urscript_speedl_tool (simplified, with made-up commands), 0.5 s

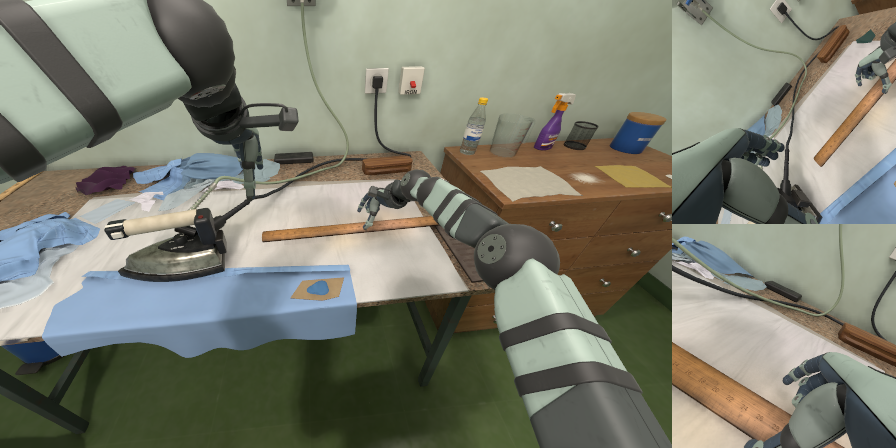R 74 471 617, -46 89 -7, -13 1 99, 46, tips 13 -1 103, 12 78 104, 5 37 63, -9 34 56. L -135 228 404, 0 100 0, 12 0 -99, 81, tips 13 10 103, 18 -89 104, 3 -89 105, -11 -90 102. Camera 1365, 0 63 78, 100 0 0

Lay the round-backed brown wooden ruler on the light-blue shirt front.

right: speedl(in_tool([-0.024, 0.002, 0.050, 0.01, 0.00, -0.02]), a=5)
right: rq_move(147)
right: set_thumb([0.000, 0.006, -0.005])
right: set_index([0.001, -0.004, -0.006])
right: set_middle([0.001, 0.001, -0.002])
right: set_ring([0.000, 0.002, -0.003])
left: speedl(in_tool([0.000, 0.000, 0.000, 0.00, 0.00, 0.00]), a=5)
left: rq_move(0)
left: set_thumb([0.000, 0.000, 0.000])
left: set_index([0.000, 0.000, 0.000])
left: set_middle([0.000, 0.000, 0.000])
left: set_ring([0.000, 0.000, 0.000])
